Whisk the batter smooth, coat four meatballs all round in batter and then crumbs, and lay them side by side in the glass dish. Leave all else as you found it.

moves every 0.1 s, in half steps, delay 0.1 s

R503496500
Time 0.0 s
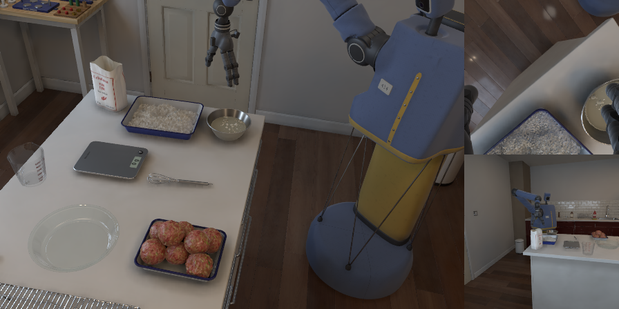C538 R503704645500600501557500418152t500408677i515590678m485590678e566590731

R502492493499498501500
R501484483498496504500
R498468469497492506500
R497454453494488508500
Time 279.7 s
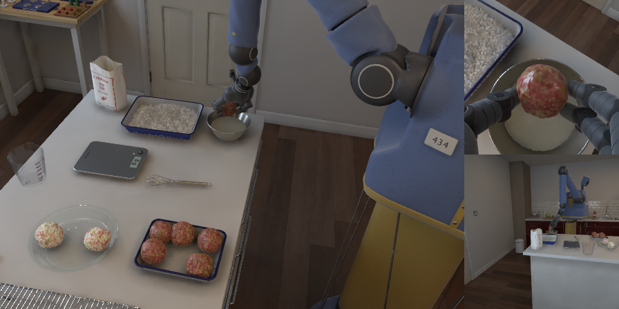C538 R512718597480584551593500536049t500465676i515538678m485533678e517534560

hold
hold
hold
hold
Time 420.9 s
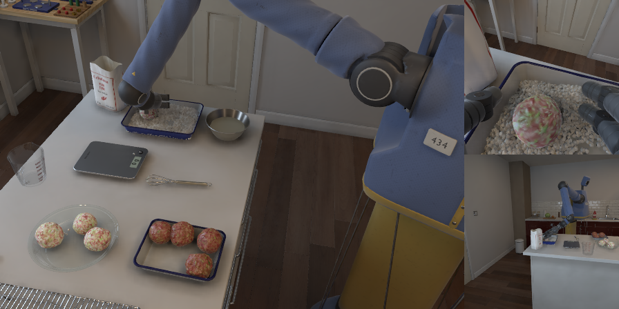C538 R433727616491556582599500511098t500439676i515560678m485560678e489582562

hold
hold
hold
hold
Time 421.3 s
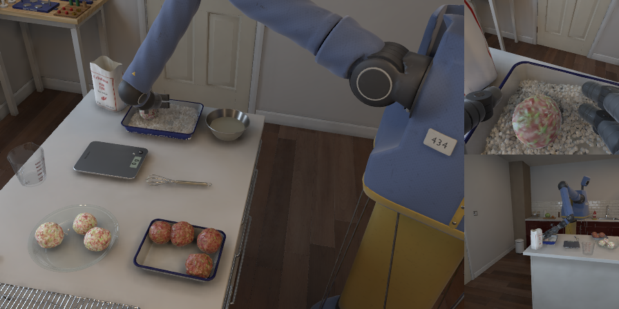C538 R433727616491556582599500511098t500439676i515560678m485560678e489582562

hold
hold
hold
hold
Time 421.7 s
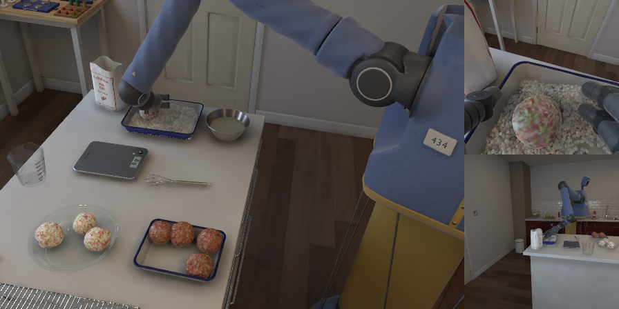C538 R433727616491556582599500511098t500439676i515560678m485560678e489582562

hold
hold
hold
hold
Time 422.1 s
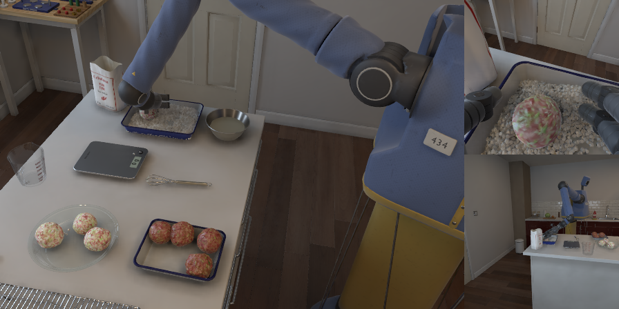C538 R433727616491556582599500511098t500439676i515560678m485560678e489582562

hold
hold
hold
hold
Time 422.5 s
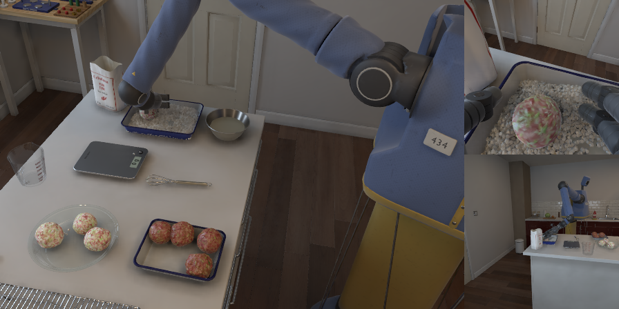C538 R433727616491556582599500511098t500439676i515560678m485560678e489582562

hold
hold
hold
hold
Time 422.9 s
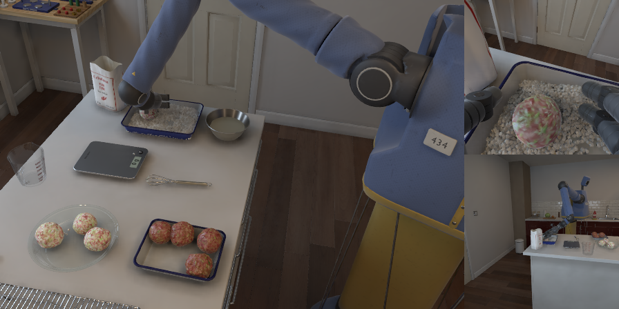C538 R433727616491556582599500511098t500439676i515560678m485560678e489582562

hold
hold
hold
hold
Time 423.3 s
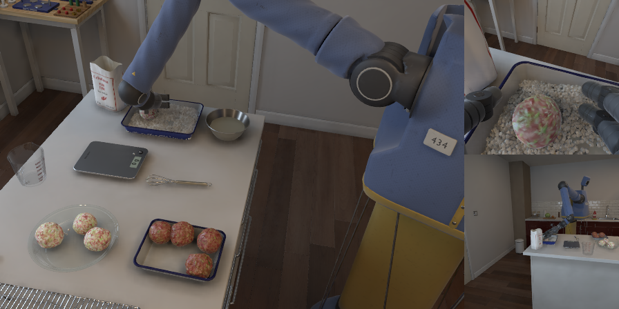C538 R433727616491556582599500511098t500439676i515560678m485560678e489582562

hold
hold
hold
hold
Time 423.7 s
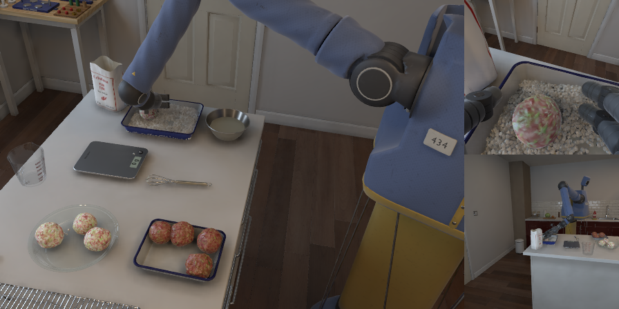C538 R433727616491556582599500511098t500439676i515560678m485560678e489582562

hold
hold
hold
hold
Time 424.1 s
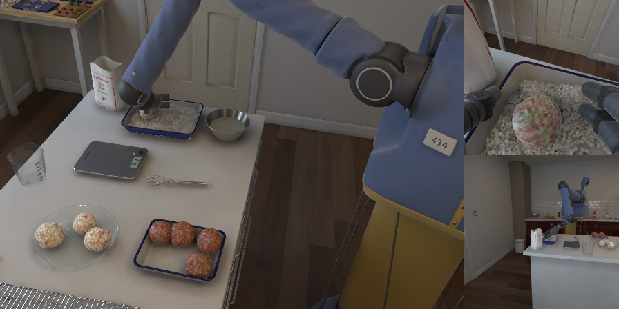C538 R433727616491556582599500511098t500439676i515560678m485560678e489582562

hold
hold
hold
hold
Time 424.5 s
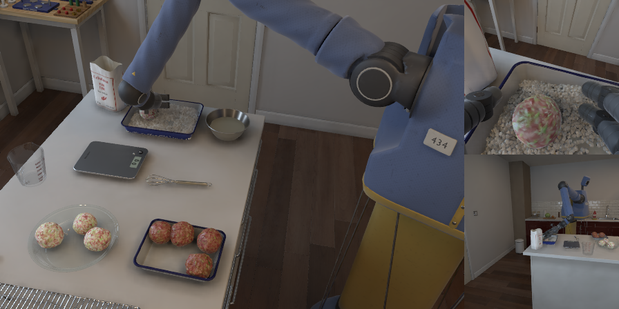C538 R433727616491556582599500511098t500439676i515560678m485560678e489582562

hold
R500504492t500508500i500494500m500494500
R499516484t500514500i500488500m500488500
R499530487i500488500m500488500
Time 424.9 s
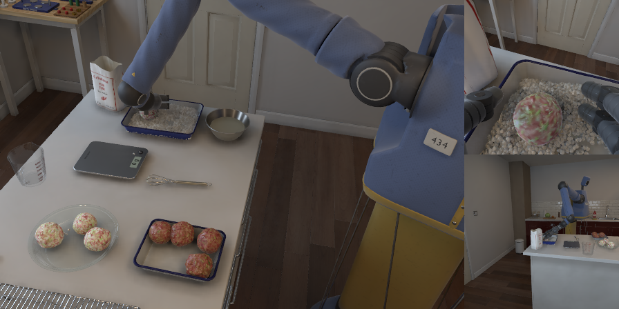C538 R432729615491556582599500511088t500445676i515555678m485555678e488584562

R500540492t500509500i500488500m500488500
R502536496t500511500i500488500m500488500
R504524499t500511500i500488500m500488500
R504510499t500511500i500488500m500488500
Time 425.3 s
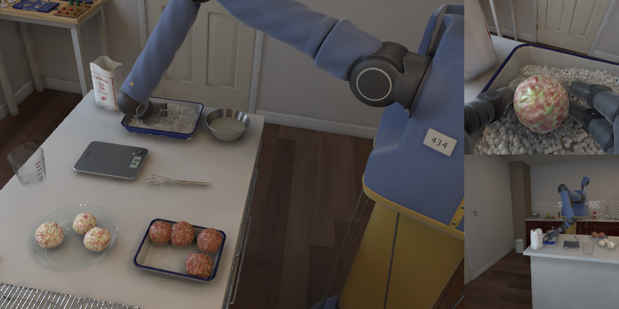C538 R432737614492556582599500510061t500458677i515541678m485542678e487592563

R504502499t500501500i500499500m500499500
Rt500505499i500497499m500496499
Rt500506499i500497499m500495499
hold
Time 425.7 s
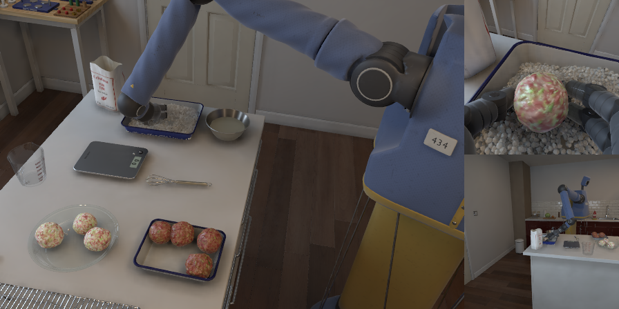C538 R432737614491556582599500511057t500460677i515538678m485540678e487592563

hold
hold
hold
hold
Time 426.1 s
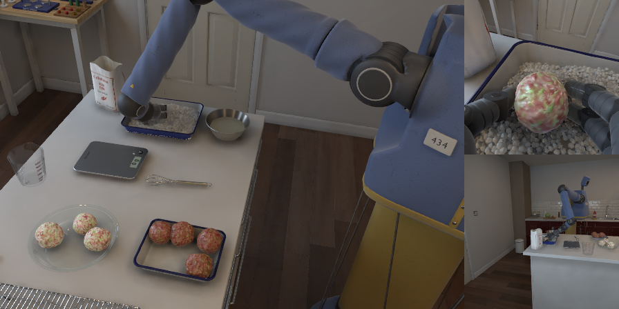C538 R432737614491556582599500511055t500461677i515537678m485539678e487592563

hold
hold
hold
R503496503492502500500
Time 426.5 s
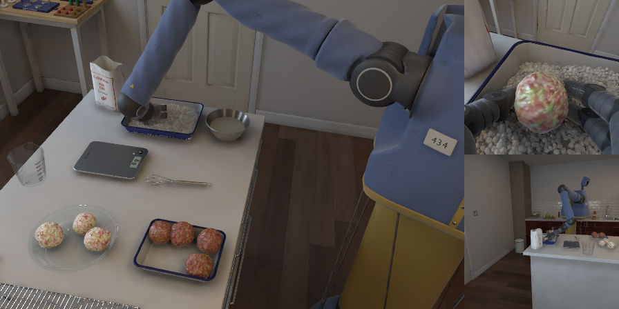C538 R432737614491556582599500511055t500461677i515537678m485539678e487592563

R504494507480502499500
R505490512462504497500e526436514
R507490516448508497500
R508488520438510498500
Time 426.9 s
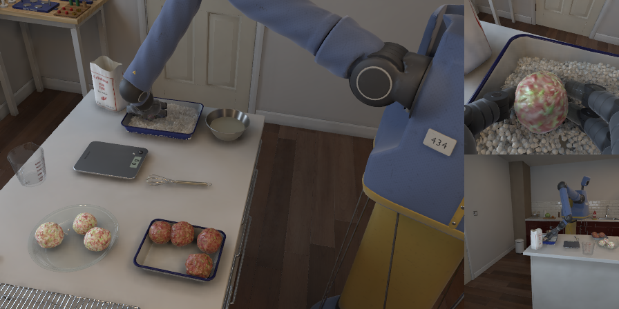C538 R433737615495574567600500507054t500461677i515537678m485538678e492578565

R509488522434508496500
R509488522432508498500i500497500
R509490522432508500500
R509492522441506501500e539508551
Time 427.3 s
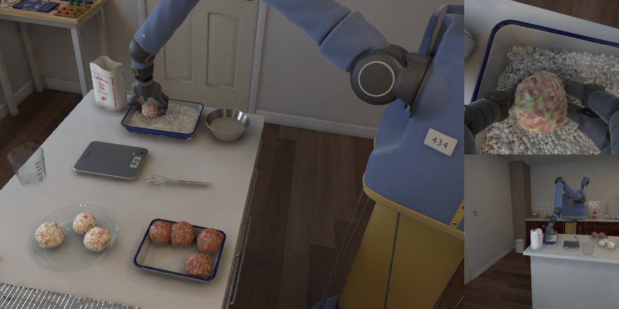C538 R434737618500597526600500499054t500461677i515536678m485538678e504567574

R509492519449504501500
R509496513455506501500
R508496512460506501500
R507498510466504502500
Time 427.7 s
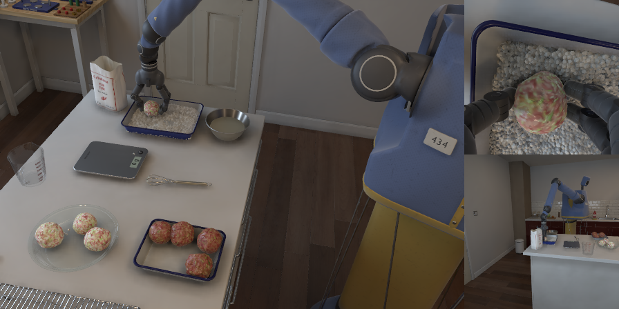C538 R436736621500600493600500495053t500461677i515536678m485538678e511570584

R505498509470504503500
R504498507470504503500
R505498509472504502500
R507498507474504502500
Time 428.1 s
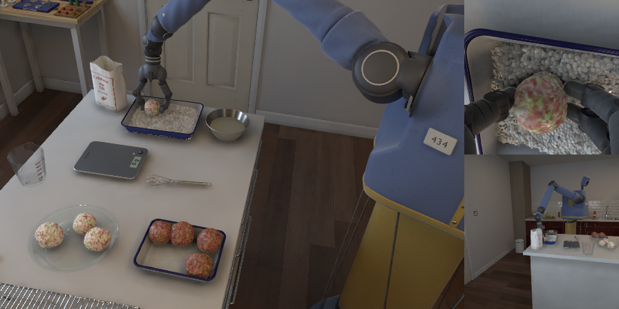C538 R436736622498596472600500492053t500461677i515536678m485538678e518578594

R505498506476504503500
R505498506476504503500
R504498504477504502500
R505498506477504502500
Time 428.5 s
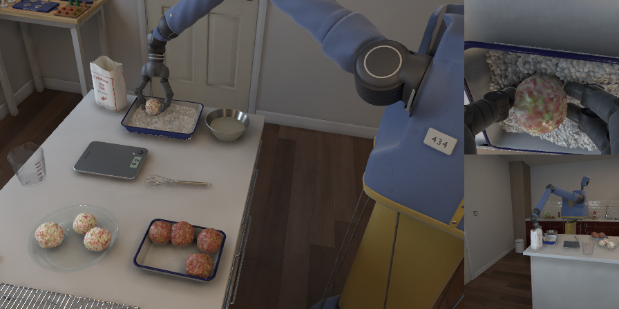C538 R437736624495589456599500490053t500461677i515536678m485538678e524588602

R505498506476502503500
R505498506476502503500
R506498503477504502500
R506498503479504503500
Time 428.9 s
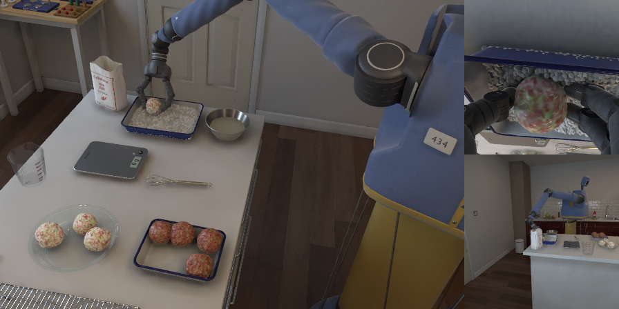C538 R437737625493580441599500488053t500461677i515536678m485538678e530601609

R506500503479504503500
R506500503479504503500
R506498503479504503500
R504498502486502502500
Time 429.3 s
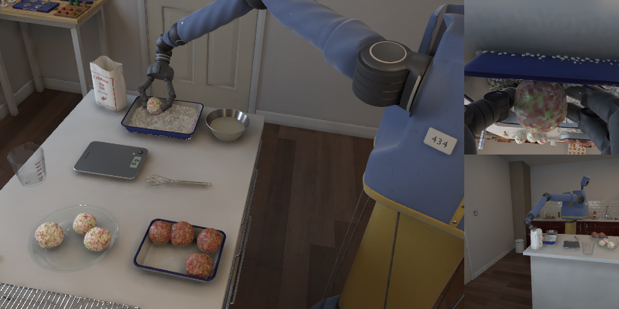C538 R438737626489569429599500485053t500461677i515536678m485538678e536614613

R504498499493500501500
hold
hold
R502496496
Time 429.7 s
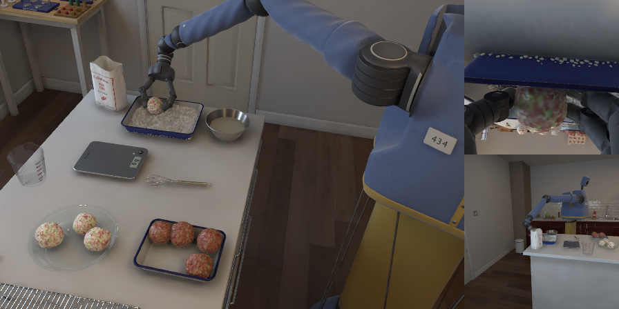C538 R438737626489567426599500485053t500461677i515536678m485538678e537617614

hold
hold
hold
Ri500498500
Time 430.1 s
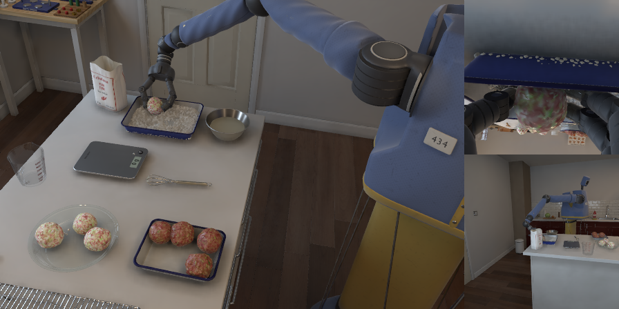C538 R438737626489567426599500485053t500461677i515536678m485538678e537617614

R502494496t500496500i500506500m500504500
R503492497t500484500i500517500m500515500
R503492497t500478500i500522500m500521500
R503492497i500519500m500518500
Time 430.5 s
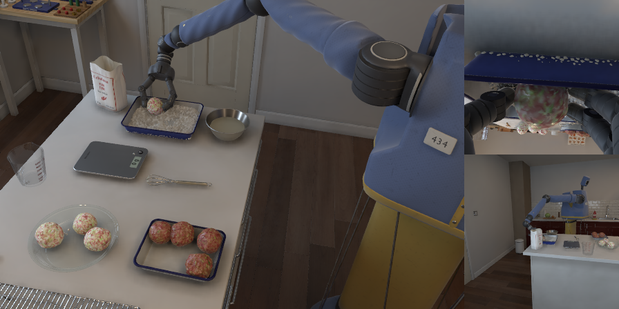C538 R438736626489567426599500485078t500449677i515549678m485549678e537617614

R502492496503500500500
R502490496510502499500
R502488493519504496500
R504486493523504495500
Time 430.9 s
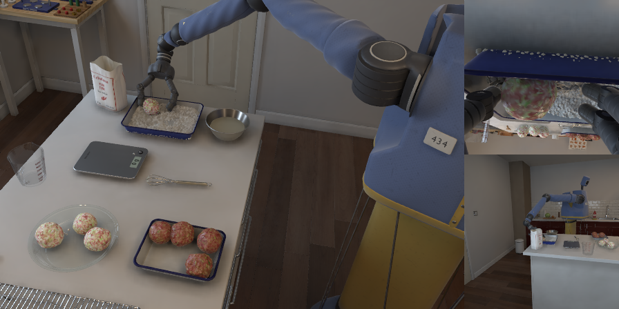C538 R438735626489572431599500483098t500439677i515560678m485559678e536609613

R502486493524504497500
R500486494524504497500
R500486494524504494500
R500488494524504494500
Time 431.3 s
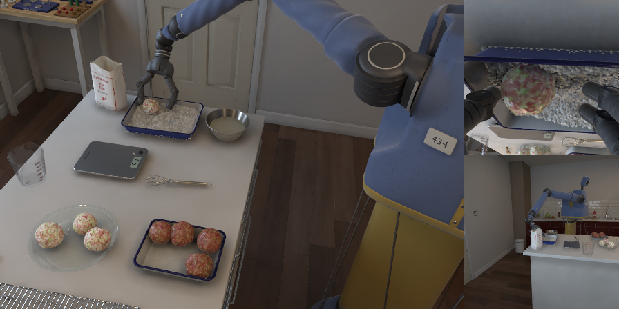C538 R438733626489583446598500481098t500439677i515560678m485560678e533593609

R502488493526504495500e473458474
R502488493524502497500e474462472
R502486493524504494500
R500486494526504492500
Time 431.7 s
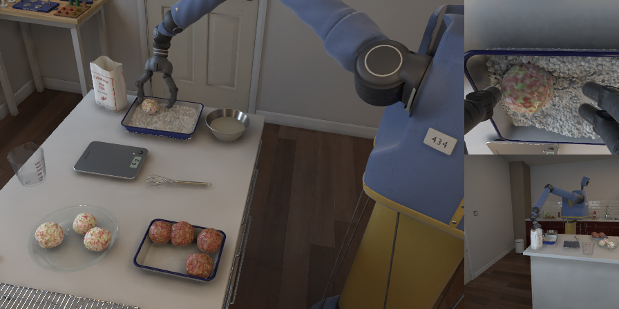C538 R438731626492592462598500478098t500439677i515560678m485560678e528580602

R499488493527504494500
R500488492529504493500
R502488493529504493500
R502488493529504493500
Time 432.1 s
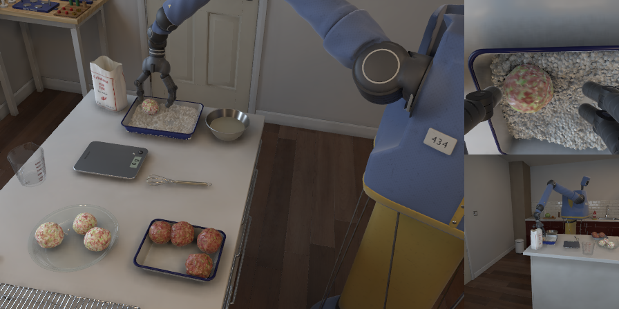C538 R438729625496598482597500475098t500439677i515560678m485560678e522569593

R499488493530504491500
R499490493533504491500
R500492492536506489500
R500492492537506490500
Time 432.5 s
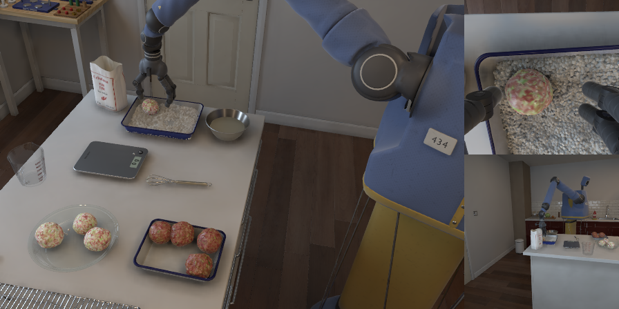C538 R438728625502600506596500472099t500439677i515560678m485560678e513563582

R499492493539506489500
R500494494540506487500
R499498493542506486500
R500502492543506485500
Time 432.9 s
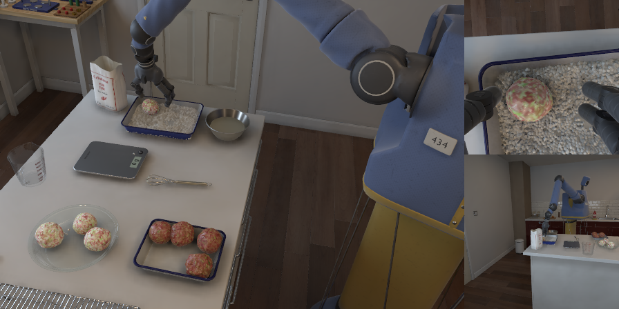C538 R438727624511594534595500468099t500439677i515560678m485560678e502563569

R500502494544508483500
R500502494544508483500
R500502494546508482500
R502502496546508482500
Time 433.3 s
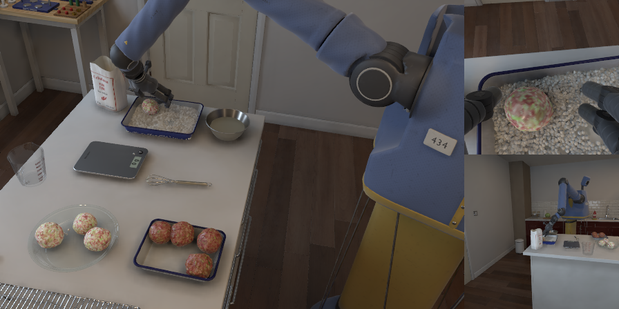C538 R437727624524576560593500463099t500439677i515560678m485560678e489577559

R503502497542506483500
R504502499535506484500
R506500500523504490500
R507498502
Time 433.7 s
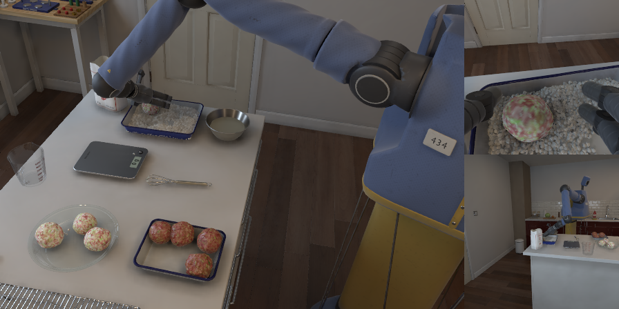C538 R437727624533557575591499460099t500439677i515560678m485560678e482596557

hold
hold
hold
hold
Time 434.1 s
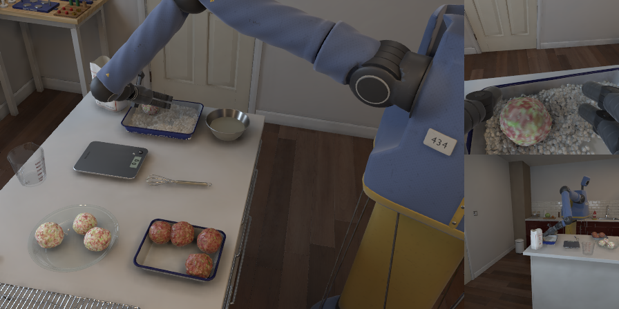C538 R438727624534556576591500460099t500439677i515560678m485560678e482597557

hold
R501498499
hold
hold
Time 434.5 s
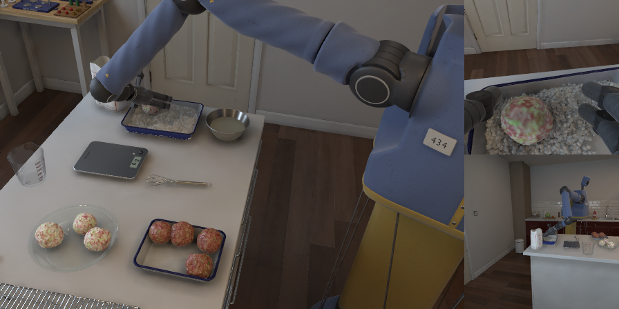C538 R437727624534556576591500460099t500439677i515560678m485560678e482597557

hold
hold
hold
hold
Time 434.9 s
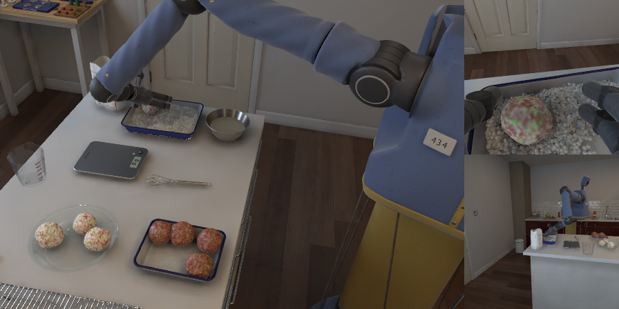C538 R437727624534556576591500460099t500439677i515560678m485560678e482597557

hold
hold
hold
hold
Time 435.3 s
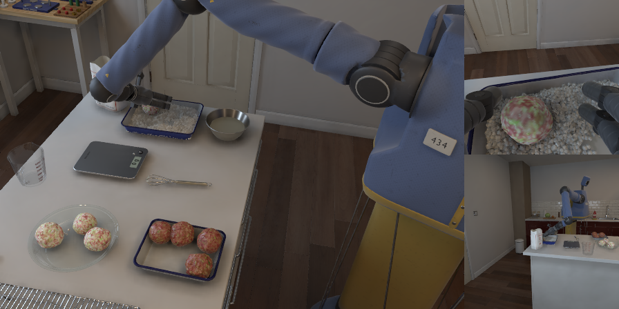C538 R437727624534556576591500460099t500439677i515560678m485560678e482597557

hold
hold
hold
hold
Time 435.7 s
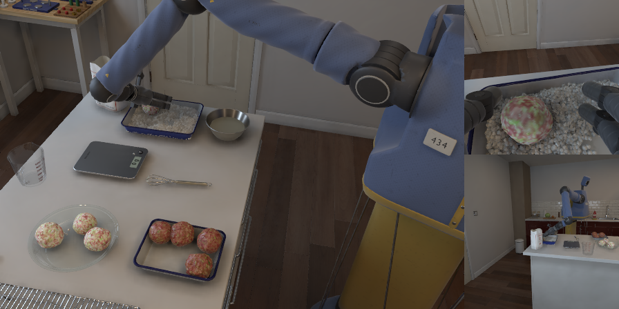C538 R437727624534556576591500460099t500439677i515560678m485560678e482597557

hold
hold
hold
hold
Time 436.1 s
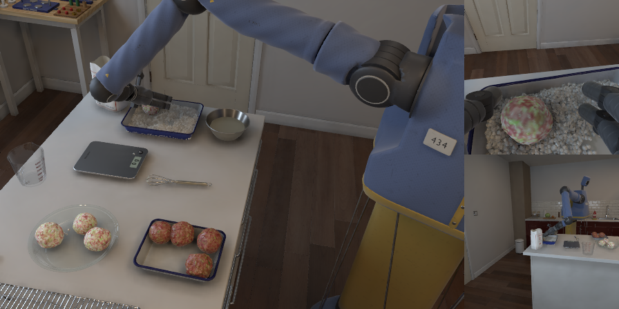C538 R437727624534556576591500460099t500439677i515560678m485560678e482597557

hold
hold
hold
hold
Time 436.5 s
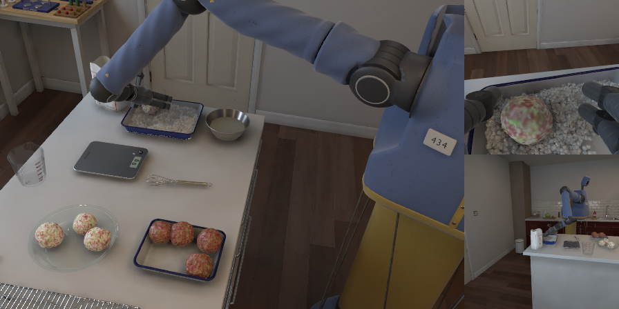C538 R437727624534556576591500460099t500439677i515560678m485560678e482597557

hold
hold
hold
hold
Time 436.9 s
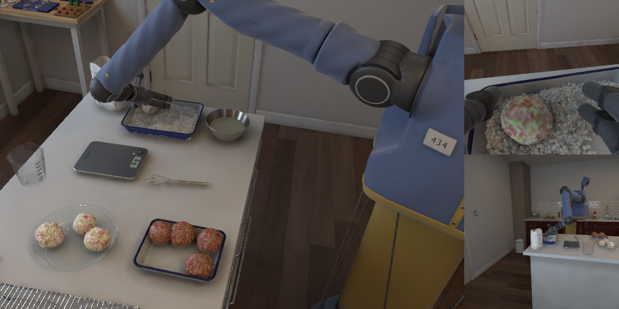C538 R437727624534556576591500460099t500439677i515560678m485560678e482597557

hold
hold
hold
hold
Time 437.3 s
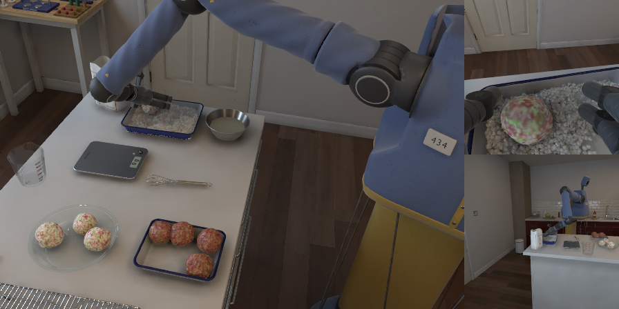C538 R437727624534556576591500460099t500439677i515560678m485560678e482597557

hold
hold
hold
hold
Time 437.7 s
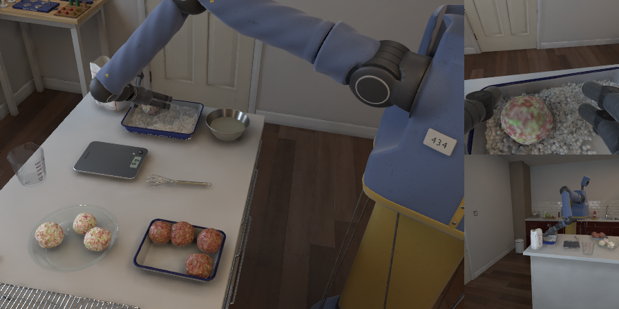C538 R437727624534556576591500460099t500439677i515560678m485560678e482597557

hold
hold
hold
hold
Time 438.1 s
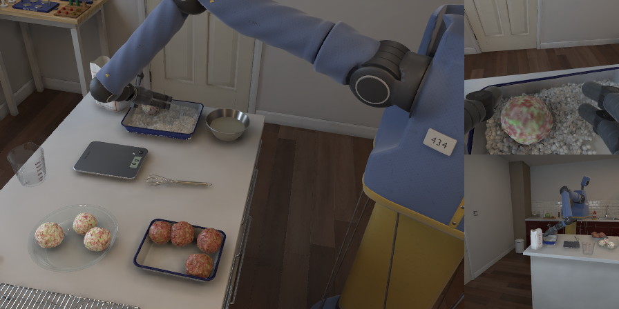C538 R437727624534556576591500460099t500439677i515560678m485560678e482597557

hold
hold
hold
hold
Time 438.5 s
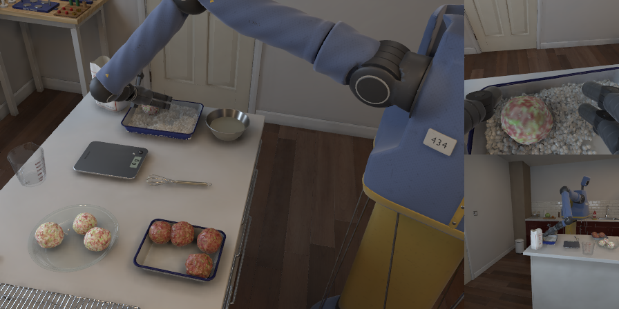C538 R437727624534556576591500460099t500439677i515560678m485560678e482597557

hold
hold
R500502500499498501500t500504500i500498500m500498500
R496510498494494503500t500513500i500489500m500490500
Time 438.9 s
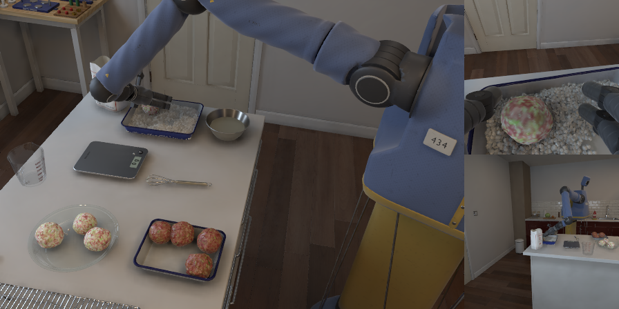C538 R437728624533556576592500460098t500439677i515560678m485559678e482597557

R493518498491488503500t500513500i500488500m500489500e495502491
R490522498490486504500t500509500i500488500m500488500
R490524498491488505500t500509500i500488500m500488500
R494526500493494504500t500511500i500488500m500488500
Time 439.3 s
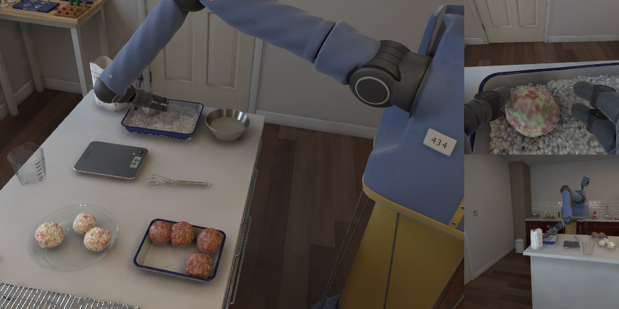C538 R434733623525561575595500468073t500451677i515546678m485547678e482594556

R499524501t500511500i500488500m500488500
R501520501t500512500i500488500m500488500
Rt500502499i500499499m500498499
R504504499500498500500t500506499i500498499m500495499
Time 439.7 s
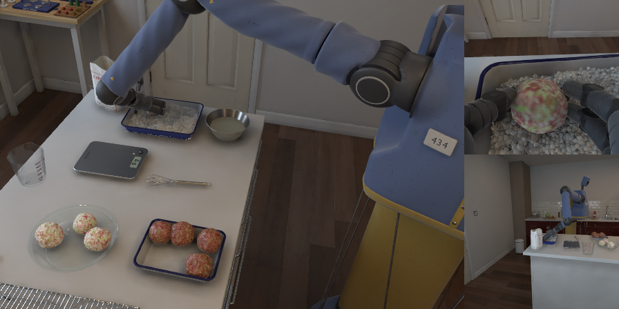C538 R433737623524563574595500468055t500459677i515534678m485539679e482597556

Rt500507499i500499500m500494499
Ri500497500
Ri500498500
hold
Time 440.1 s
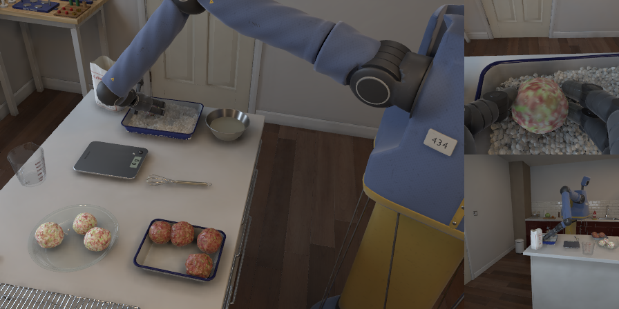C538 R433737623524562574595501469054t500460677i515534678m485539678e482597556

hold
Rt500505499
hold
R506500500497500500500
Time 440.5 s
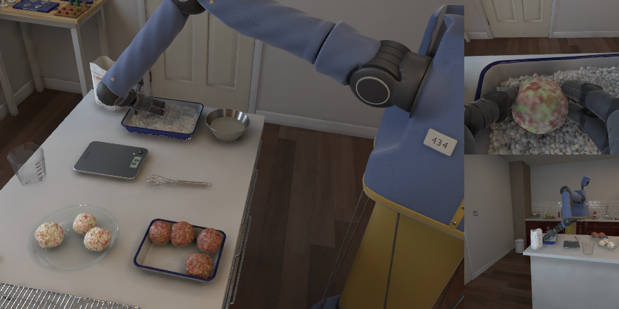C538 R433737623524562574595501469053t500460677i515534678m485538678e482597556

R508498500489502502500
R510496502479504506500e511470509
R514494501467508512500e522448518
R518494502457510515500
